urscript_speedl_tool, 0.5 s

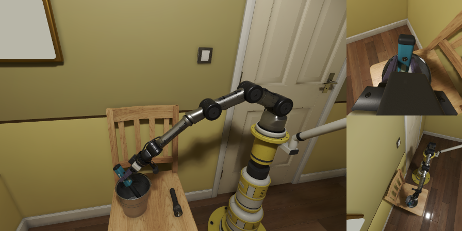R -218 650 646, -63 77 8, 22 9 97, 34. Camera 1320, 1 44 90, 100 -3 0

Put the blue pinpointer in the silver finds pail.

speedl(in_tool([-0.078, 0.011, 0.095, 0.00, 0.00, 0.00]), a=5)
rq_move(180)
